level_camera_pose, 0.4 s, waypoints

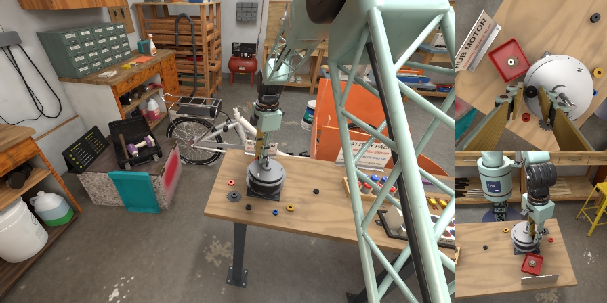R 153 586 746, 0 100 0, 27 0 -96, 35. Base. Camera 732, 0 60 80, 100 0 0
R538647436500600500527500404035 B500500500

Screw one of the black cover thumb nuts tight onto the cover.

R538647436500600500581500441035 B500499500
